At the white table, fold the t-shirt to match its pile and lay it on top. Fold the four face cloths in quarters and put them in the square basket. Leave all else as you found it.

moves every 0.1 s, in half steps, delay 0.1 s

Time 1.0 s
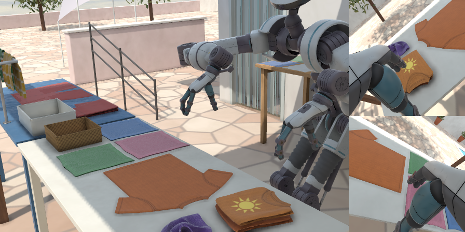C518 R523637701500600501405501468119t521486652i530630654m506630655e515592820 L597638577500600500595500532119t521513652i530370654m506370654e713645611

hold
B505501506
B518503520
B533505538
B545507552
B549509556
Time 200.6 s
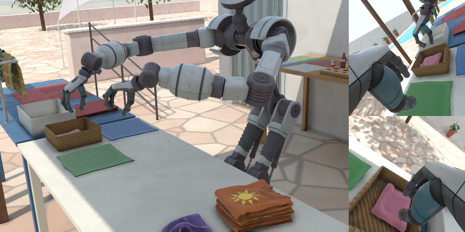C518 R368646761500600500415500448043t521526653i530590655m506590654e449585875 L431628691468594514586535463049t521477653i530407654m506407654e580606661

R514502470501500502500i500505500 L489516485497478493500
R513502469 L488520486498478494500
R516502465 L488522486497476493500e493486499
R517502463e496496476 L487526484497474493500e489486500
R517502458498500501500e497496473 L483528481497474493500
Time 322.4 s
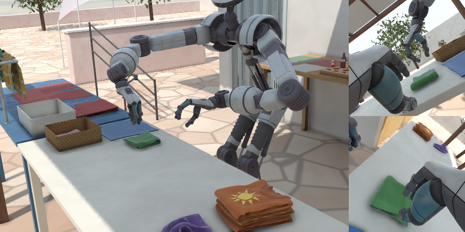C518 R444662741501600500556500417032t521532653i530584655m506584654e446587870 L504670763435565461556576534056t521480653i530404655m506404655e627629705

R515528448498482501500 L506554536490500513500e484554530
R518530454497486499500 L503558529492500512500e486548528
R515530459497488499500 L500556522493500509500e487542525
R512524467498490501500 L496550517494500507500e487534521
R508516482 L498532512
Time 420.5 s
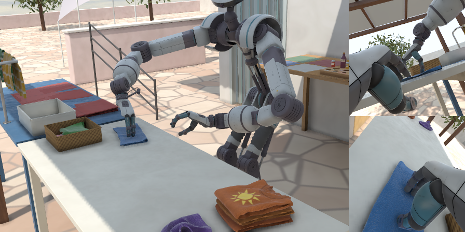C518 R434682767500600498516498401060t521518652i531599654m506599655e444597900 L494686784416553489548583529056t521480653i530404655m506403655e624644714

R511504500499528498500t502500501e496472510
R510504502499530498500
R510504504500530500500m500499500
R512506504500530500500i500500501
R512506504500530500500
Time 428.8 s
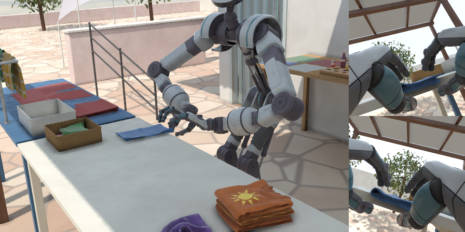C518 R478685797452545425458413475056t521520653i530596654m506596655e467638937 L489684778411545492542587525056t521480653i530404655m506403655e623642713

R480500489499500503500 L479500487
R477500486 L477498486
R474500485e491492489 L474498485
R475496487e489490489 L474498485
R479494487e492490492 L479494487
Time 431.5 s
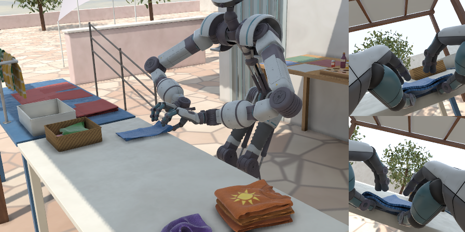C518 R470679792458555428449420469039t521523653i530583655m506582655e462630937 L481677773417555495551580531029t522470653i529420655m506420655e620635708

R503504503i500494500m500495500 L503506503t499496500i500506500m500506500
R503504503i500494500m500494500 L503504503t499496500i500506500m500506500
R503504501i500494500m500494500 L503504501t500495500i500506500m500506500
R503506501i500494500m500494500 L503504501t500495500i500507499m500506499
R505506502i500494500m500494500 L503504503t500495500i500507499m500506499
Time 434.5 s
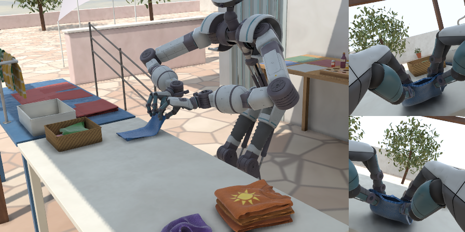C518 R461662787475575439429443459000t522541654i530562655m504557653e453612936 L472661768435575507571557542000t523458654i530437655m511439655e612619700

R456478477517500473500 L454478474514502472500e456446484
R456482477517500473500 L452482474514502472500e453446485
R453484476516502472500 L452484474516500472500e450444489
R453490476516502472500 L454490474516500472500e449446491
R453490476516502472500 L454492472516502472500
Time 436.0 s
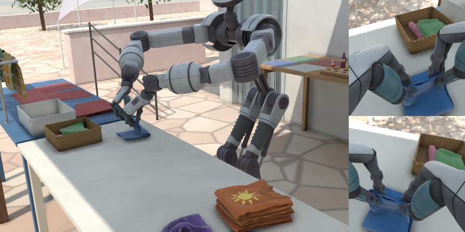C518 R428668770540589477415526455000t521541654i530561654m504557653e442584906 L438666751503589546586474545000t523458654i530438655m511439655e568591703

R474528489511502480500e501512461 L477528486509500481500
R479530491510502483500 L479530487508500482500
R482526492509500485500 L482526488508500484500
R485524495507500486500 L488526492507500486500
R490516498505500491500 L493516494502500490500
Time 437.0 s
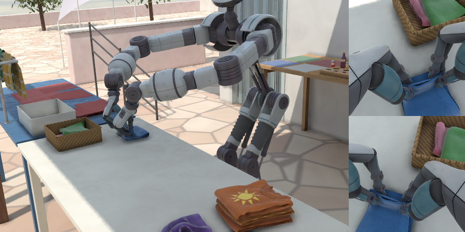C518 R423675767555582484421545459000t521541654i530561654m504557653e443590895 L433674748520582554579454541000t523458654i530438655m511439654e555595710

R498506501503500497500 L498506496501500497500
R496510502505500491500 L498510496503500492500
R496512500506500489500 L498512496504500490500
R496510500505500491500 L497512497504500490500
R496506502502500495500
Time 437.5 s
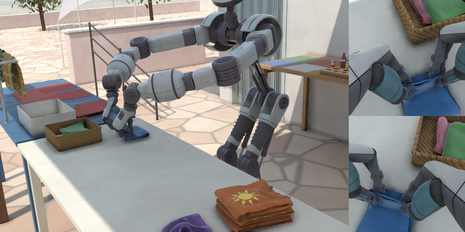C518 R423677767561578487424552461000t521541654i530561654m504557653e443592891 L433676748525578557576448539000t523458654i530438655m511439654e552597713

R499502503
hold
hold
hold
Rt504538484i499478489m503493495 L501502497t503461484i498523489m496512494
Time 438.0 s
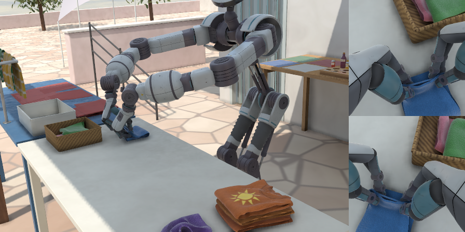C518 R423678767561578487425553461000t521541654i530561654m504557653e443592891 L433676748526578557576447539000t523458654i530438655m511439654e551597713

Rt502522492i500493496m502503499 Lt501477491i499509495m496501497
Rt501500498i500513501m500521502 Lt499499498i500487501m497485500
Rt500489500i500516500m500526503 Lt499511499i499480501m499483500
Rt500486500i499522499m500522500 Lt499514500i500479499m499482500
Ri500516499m500510499 Lm499487500
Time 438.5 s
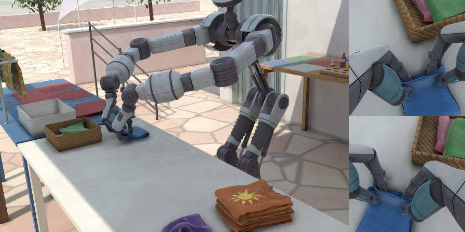C518 R422678767561578487425553461020t522537653i530575655m506580656e443592891 L433676748526578557576447539019t522463653i530422656m507424654e551597713

Rt500496500i500507500m500504499 Lt500504500i500496499m499490500
Lm499492501
Rt500501500
R500500500i500499500m500501501 L500500500
R499498498 L499500498m500495502
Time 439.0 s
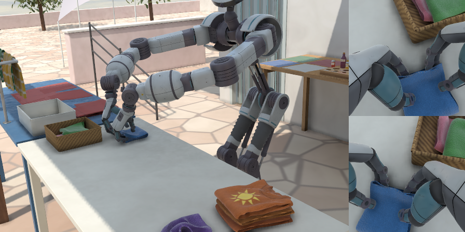C518 R423677767561578487425553461035t522531653i530585654m506586654e443592891 L433676748525578557576447539035t521470653i530414654m506414653e552597713

R497498499 L497500497
R495498498 L495498498m500496502
R494496496 L494498496e494494502
R493496494m500499500 L491498495e493492503
R491498495 L491498495m500498501
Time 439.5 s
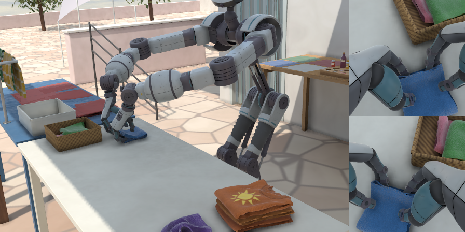C518 R422676766561578487425553461034t522531653i530585654m506586655e443592890 L431675747526578557576447539036t521470653i530414654m506412655e550596714

R491498495 L491498495m500499501
R492498497 L494498496m500500501
L497500497
Lm500501500
R499500498
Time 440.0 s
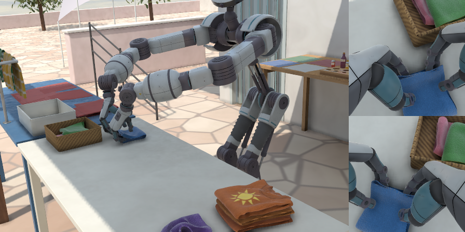C518 R420676766561578487425553461034t522531653i530585654m506585655e443592889 L430675746526578557576447539036t521470653i530414654m506413655e549596714

Re498492496
hold
Lm500501499
hold
hold
R501498502 L501500502
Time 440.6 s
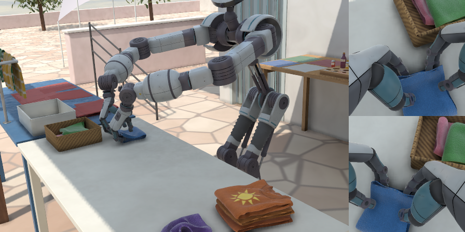C518 R420676765561578487425553461034t522531653i530585654m506585655e443591889 L430675746526578557576447539035t521470653i530414654m506415654e549596714

hold
hold
hold
R500496500500498506500 L500496500495500504500
R500492500499498513500 L498494501490502508500
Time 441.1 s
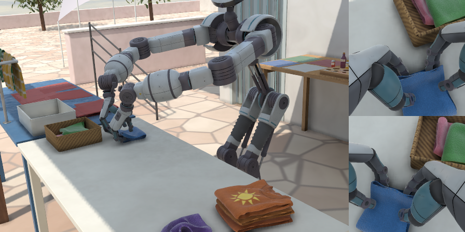C518 R420676766560579488424552461034t522531653i530585654m506585655e443590889 L430675746525579556576449539035t521470653i530414654m506415654e550596714

R498490501497498519500 L498494501488504514500
R496494500495496519500 L497496499486504514500
R491496495495496519500 L491496495487502516500
R486494493494494522500 L487494490485502517500
R488488498495492524500 L494490490485502517500e518480486
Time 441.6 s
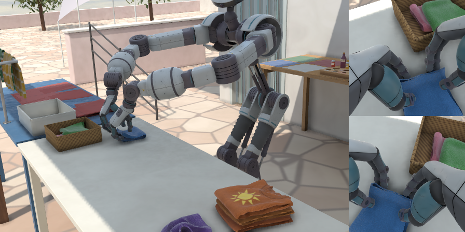C518 R417674765545588486417535456034t522531653i530585654m506585655e442587893 L428674744514588544583465543035t521470653i530414654m506415654e554594711

R496478506497490525500 L504478494484502518500
R500468511497486525500 L513466495481500517500
R503464512499482524500e497466523 L520462492482498514500
R504470509500480522500 L531462485483498516500
R505478507501476519500 L545470479484498518500
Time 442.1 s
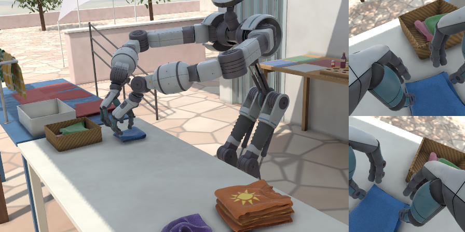C518 R416667767525596489419515443034t522531653i530585654m506585655e442579898 L431666741500596528587486548035t521470653i530414654m506415654e563586704

R509486507502472516500 L566472477485496517500
R510484504502472514500 L576474479486496514500e585486465
R508490503499482509500 L551482487493498509500
hold
R496504502500500500500
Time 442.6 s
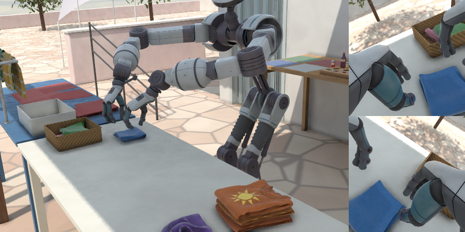C518 R418664768516599494430507429034t522531653i530585654m506585655e441577901 L444660736488597519586501551035t521470653i530415654m506415654e579584697

L496504500499500498500
L499502498
hold
hold
hold
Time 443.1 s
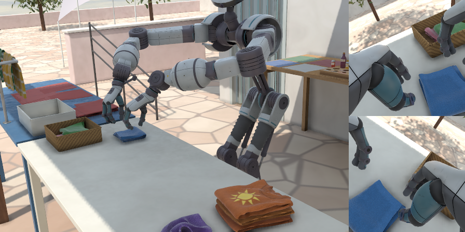C518 R417664768516599494430507429034t522531653i530585654m506585655e441577901 L444660736488598519586501551035t521470653i530415654m506415654e579584698

R503498503500486504500t500497500i500503500m500503500 L539494499494498507500t500504500i500496500m500495500
R509494505500472511500e500488511 L576488501487498516500t500508500i500492500m500492500
R515490505501466513500 L588490513486498523500t500510500i500490500m500490500
R518490501503466512500 L580494530487500525500
R513500501502466510500 L572506542488500524500i500497500m500497500e570534492
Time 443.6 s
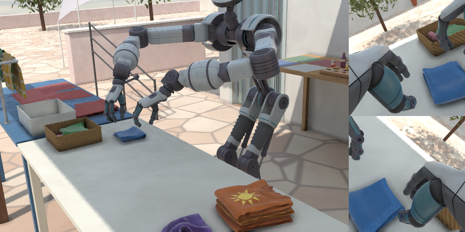C518 R420662769508600499450502413040t521528653i530588654m506588655e441576903 L462658739471595507583522551055t521480653i530404654m506404654e597589694

R510502498501466508500 L568508548489502526500e568534496
R511502495501466508500 L571512551489502526500e569542499
R517500493501466508500 L575512551490502528500e569546504
R520496490500466506500 L577512548490502528500e566546507
R520500490500466504500 L572516548490504528500e560546509
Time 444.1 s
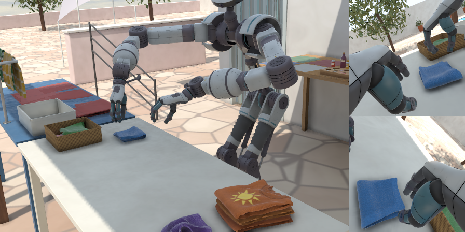C518 R423663768501600500477501403040t521528653i530588654m506588655e441576902 L478660750450587499576545547056t521480653i530404654m506404654e615600694

R515502489499466503500 L565520551492504527500e550546511
R513504490498468501500 L561522553491504525500e543546515
R515506489497468499500 L556526557489504526500e531552517
R516506487497470499500 L553530560489504526500e521556519
R516510487500470500500 L548536562491506525500e511558521
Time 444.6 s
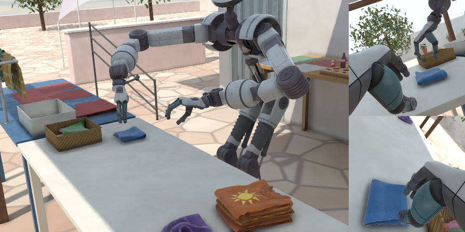C518 R428664765500600498511498401040t521528653i530588654m506588655e442582899 L495666766428569493562568538056t521480653i530404654m506404654e625613698

R515508485500470500500 L535536559492506523500
R518510486499472498500 L523540551495506519500
R514510488500474500500 L511540543496504517500
R514512488500474500500 L502540536495504513500
R514512488500476500500e504516472 L494540528496504510500e475538517
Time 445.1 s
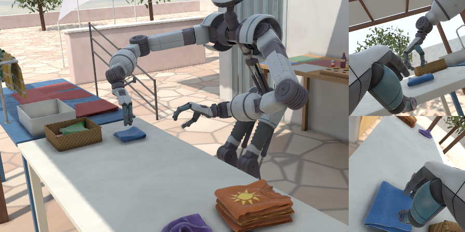C518 R432666761501600498534498406040t521528653i530588654m506588655e443590893 L499674777418557492552579532056t521480653i530404654m506404654e624627704

R511514491500478500500 L490542524498504510500e474532515
R511510489500480500500 L488540522499504507500e475532517
R511512491502482499500 L489540520500502504500e479532517
R510514494502486499500 L491536519500502504500e481528517
R505508496500492500500 L494522511
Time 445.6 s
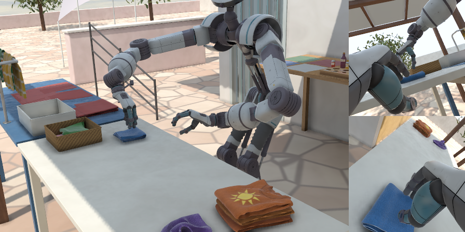C518 R435669759501600499551498414040t521528653i530588654m506588655e444593886 L495685783414551494548583529056t521480653i530404654m506404654e617636709

L499508503
hold
R500498500
R500500500
R503508497
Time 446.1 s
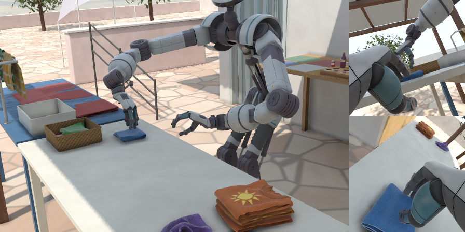C518 R436670759501600498552498414040t521528653i530588654m506588655e444593886 L495686783414551494548583529056t521480653i530404654m506404654e617636709

R507516495
R508524494
R507526495
R505528496
R501528497
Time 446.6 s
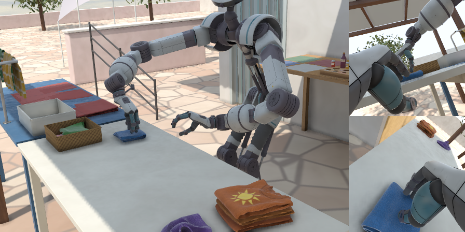C518 R437676757501600499552498414040t521528653i530588654m506588655e445597884 L495686783414551494548583529056t521480653i530404654m506404654e617636709

R500526500
R500520500
R500512500
hold
hold
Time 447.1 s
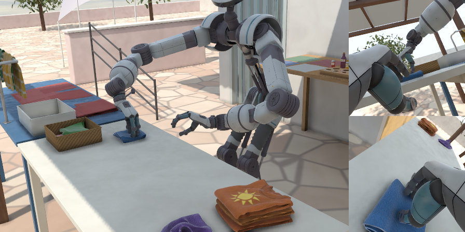C518 R437680757501600498552498414040t522528653i530588654m506588654e446600884 L495686783414551494548583529056t521480653i530404654m506404654e617636709

R501504502500506500500
R503504503500512500500e495486513
R506502504500516500500
R506502504500520500500t500499501
R505502507500522500500
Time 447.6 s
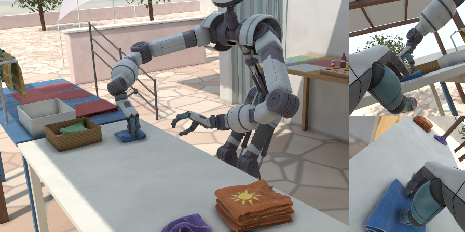C518 R438680758501600498541498409040t521528653i530588654m506588654e445597887 L495686783414551494548583529056t521480653i530404654m506404654e617636709

R506502508500522500500
R509504507499524498500t501499500
R509504507499526498500
R510502509500528500500i501500501
R510502509500530500500t502499500e494460511
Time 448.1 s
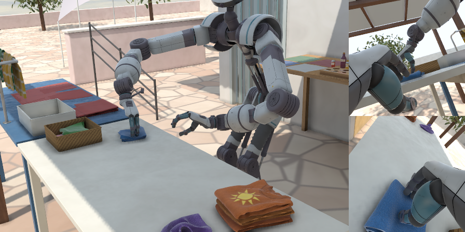C518 R440680760500600498516498401040t520528653i530588655m506588654e443591892 L495686783414551494548583529056t521480653i530404654m506404654e617636709

R511504511500530500500e494458507
R511504511502530499500
R514504512501530497500
R513502510499532498500
R514504512500532500500i499501499m499500500
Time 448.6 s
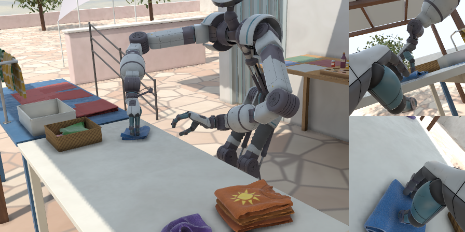C518 R443680762500600498490498400040t521528653i530588655m506588654e442583895 L495686783414551494548583529056t521480653i530404654m506404654e617636709

R514504512500532500500e500510515
R514504514500534500500e501518513
R514504514500534500500
R514504514500534500500
R516504513502534499500t502498501m501500500
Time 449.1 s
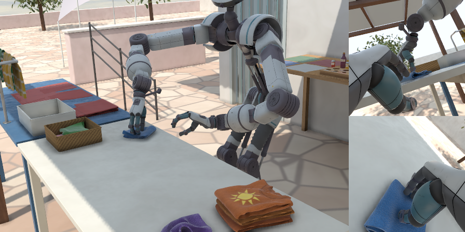C518 R447680765500600498457498410040t521528653i529589654m505589654e442589899 L495686783414551494548583529056t521480653i530404654m506404654e617636709

R517504515502532499500
R517504515501532502500i501499500e504520498
R517502515501534502500e502518495
R519504514500534500500t501497500e503520492
R519506514502534499500t500498500e504522488
